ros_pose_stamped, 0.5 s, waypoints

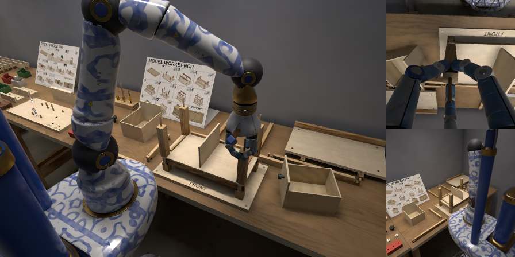R 300 -312 224, 3 -1 -100, 48 88 1, 28, tips 0 -10 147, 8 5 147, -40 23 149. Base. Camera -241 -477 697, 71 42 -56, 49 -87 -5
pose: {position: {x: 0.3002, y: -0.3125, z: 0.2237}, orientation: {x: 0.247, y: 0.969, z: -0.001, w: 0.018}}
gripper: {position: 0.0277}
thumb: {thumb_x: 0.0000, thumb_y: -0.0102, thumb_z: 0.1468}
index: {index_x: 0.0085, index_y: 0.0046, index_z: 0.1471}
middle: {middle_x: -0.0397, middle_y: 0.0226, middle_z: 0.1487}
base: {forward: 0.0000, left: 0.0000, turn_left: 0.000}

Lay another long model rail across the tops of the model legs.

pose: {position: {x: 0.2999, y: -0.3126, z: 0.2411}, orientation: {x: 0.247, y: 0.969, z: 0.000, w: 0.013}}
gripper: {position: 0.0281}
thumb: {thumb_x: 0.0000, thumb_y: -0.0104, thumb_z: 0.1471}
index: {index_x: 0.0086, index_y: 0.0043, index_z: 0.1468}
middle: {middle_x: -0.0405, middle_y: 0.0233, middle_z: 0.1472}
base: {forward: 0.0001, left: -0.0001, turn_left: 0.000}
